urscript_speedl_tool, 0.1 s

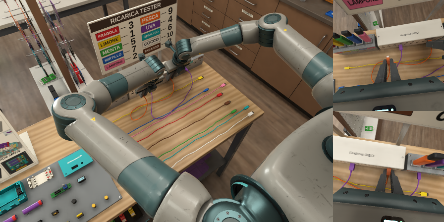R 28 824 842, -22 93 31, 82 0 57, 15. L -101 777 682, -23 92 32, 82 0 57, 11. Base. Camera 876, 1 80 60, 100 -1 0

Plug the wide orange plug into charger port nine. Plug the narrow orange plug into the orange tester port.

speedl(in_tool([-0.016, 0.003, -0.006, 0.00, 0.00, 0.00]), a=5) # right
rq_move(255) # right
speedl(in_tool([0.000, 0.000, 0.000, 0.00, 0.00, 0.00]), a=5) # left
rq_move(255) # left
set_base([0.000, 0.000, 0.00])
